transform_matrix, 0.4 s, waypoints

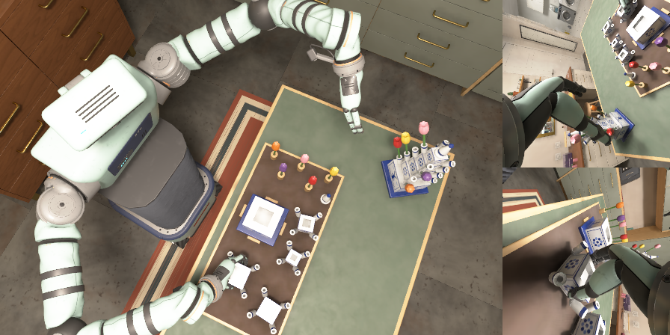R 550 -144 56, 42 5 -91, -10 99 0, 57, tips 13 7 106, 18 75 106, 4 78 105. L 604 321 314, 38 22 -90, -50 86 0, 81, tips 13 10 103, 18 -89 104, 3 -90 105. Base. Camera 590 -129 1102, -15 25 -96, 86 52 0
right matrix: -0.903 -0.102 0.418 0.550 -0.092 0.995 0.045 -0.144 -0.420 0.003 -0.908 0.056; gripper: 0.057; thumb: 0.013 0.007 0.106; index: 0.018 0.075 0.106; middle: 0.004 0.078 0.105
left matrix: -0.774 -0.503 0.385 0.604 -0.451 0.864 0.223 0.321 -0.445 -0.001 -0.896 0.314; gripper: 0.081; thumb: 0.013 0.010 0.103; index: 0.018 -0.089 0.104; middle: 0.003 -0.090 0.105
base: 0.000 0.000 0.000

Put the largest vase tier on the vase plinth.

right matrix: -0.902 -0.094 0.422 0.550 -0.087 0.996 0.035 -0.144 -0.423 -0.005 -0.906 0.056; gripper: 0.068; thumb: 0.013 -0.002 0.105; index: 0.018 0.079 0.105; middle: 0.004 0.080 0.105
left middle: 0.003 -0.089 0.105
